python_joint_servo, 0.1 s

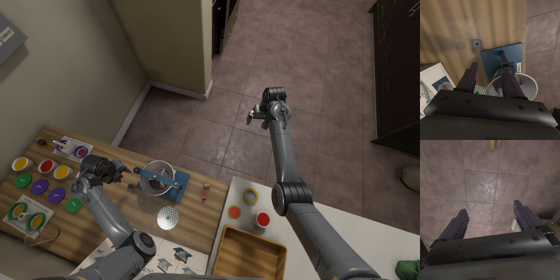R joints 32 -1 -1 63 -5 -95 7, 608 -220 270, 0 0 -100, 0 100 0, 94. L joints 2 -8 50 98 -61 -98 -118, 335 422 198, 0 -1 -100, 78 -63 0, 50. Torso joints 729. Base. Camera 216 2 1013, 36 2 -93, 4 -100 0
right.servo_j([0.560, -0.023, -0.021, 1.098, -0.085, -1.659, 0.114])
right.gripper.move(0.094)
left.servo_j([0.041, -0.141, 0.869, 1.711, -1.072, -1.705, -2.051])
left.gripper.move(0.050)
torso.move(0.729)
base.move(0.000, 0.000, 0.000)

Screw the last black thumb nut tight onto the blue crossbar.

right.servo_j([0.559, -0.023, -0.022, 1.099, -0.085, -1.660, 0.115])
left.servo_j([-0.051, -0.072, 0.832, 1.668, -0.911, -1.585, -1.788])
